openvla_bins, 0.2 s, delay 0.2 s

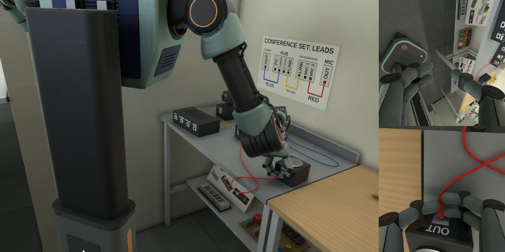R 332 193 1053, 11 97 20, -61 -10 79, 3, tips 0 -12 129, 12 8 130, -12 9 130. L -402 -76 1259, 55 80 25, 80 -59 11, 30, tips 0 24 146, 12 -23 147, -12 -23 147. Base. Camera 608, 3 -92 -39

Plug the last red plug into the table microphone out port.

128 129 130 164 118 151 0 128 129 128 128 127 127 128 126 127 128 128 128 128 128 128 61 128 128 128 128 128 128 128 128 128 128 128 128
